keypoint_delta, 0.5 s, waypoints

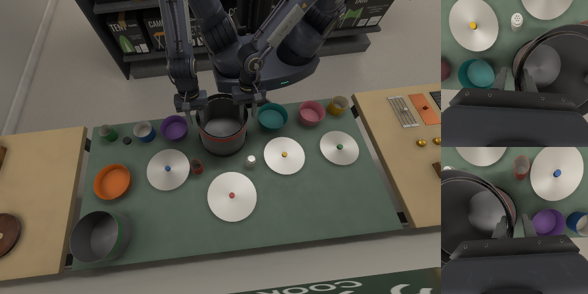R -120 671 400, 5 97 -25, -99 1 -13, 32. L 75 669 423, 2 97 -26, -99 -1 -11, 33. Base. Camera 831, -4 92 40, 100 4 0

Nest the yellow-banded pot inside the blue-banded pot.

R496524498492500499501499501 L504525501509502500500500500 B500500500
